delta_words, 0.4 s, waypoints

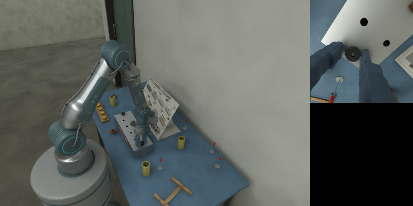R -60 919 829, 0 100 0, 62 0 79, 39. Base. Camera 1009, 1 60 80, 100 -1 0

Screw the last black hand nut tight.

R left 15 away 3 ccw 52
